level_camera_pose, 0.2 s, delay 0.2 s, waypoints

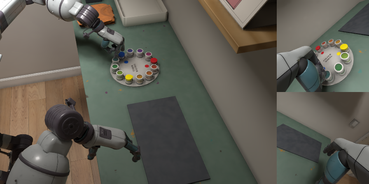R -80 861 495, 0 100 0, 100 0 6, 119, tips 21 -14 152, 30 130 154, 6 130 155. L -117 1018 1173, 1 100 1, -100 1 3, 0, tips 30 -55 100, 26 -60 154, 8 -54 93. Base. Camera 1088, 0 74 67, 100 0 0
R480715374500600500600500506119t500500500i500500500m500500500 L471754543501600501400501503000t500500500i500500500m500500500 B500500500

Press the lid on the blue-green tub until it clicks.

L471760543501600500400501502000t500499500i500501500
